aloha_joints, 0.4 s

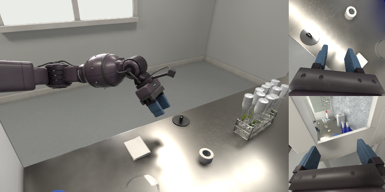R joints 94 23 -19 136 -130 73 23, 543 89 368, 30 95 -7, 95 -30 4, 94. L joints -7 62 68 80 -107 67 -4, 437 875 103, 57 32 -76, 56 -83 7, 45. Torso joints 82. Camera 871 557 487, -74 42 -53, 48 87 2
[-0.119, 1.082, 1.183, 1.393, -1.863, 1.164, -0.066, 0.48, 1.634, 0.393, -0.328, 2.374, -2.276, 1.281, 0.409, 1.00, 0.082]

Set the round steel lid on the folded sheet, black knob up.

[-0.112, 1.198, 1.140, 1.167, -2.047, 1.141, 0.170, 0.48, 1.641, 0.393, -0.327, 2.374, -2.276, 1.284, 0.411, 1.00, 0.080]
